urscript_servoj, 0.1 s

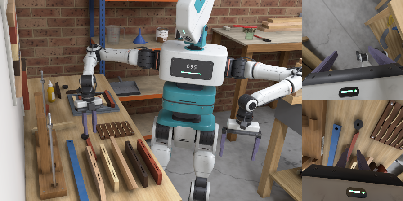R joints 102 107 -114 120 -96 72 153, 305 -464 98, 13 9 -99, -65 76 -2, 34. L joints 108 56 -117 117 -87 75 -121, 400 250 138, 0 0 -100, 0 -100 0, 128. Torso joints 363. Base. Camera 1698 33 957, -90 -13 -42, -17 98 6
servoj([1.7786, 1.8682, -1.9886, 2.0993, -1.6806, 1.2628, 2.6700]) # right
rq_move(187) # right
servoj([1.8766, 0.9740, -2.0425, 2.0491, -1.5155, 1.3008, -2.1129]) # left
rq_move(0) # left
set_torso([0.363])
set_base([0.000, 0.000, 0.0000])

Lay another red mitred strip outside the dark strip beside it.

servoj([1.7544, 1.9252, -1.9970, 2.1087, -1.7016, 1.2273, 2.7809]) # right
servoj([1.8758, 0.9725, -2.0429, 2.0473, -1.5159, 1.3005, -2.1132]) # left
set_base([0.000, 0.000, 0.0003])
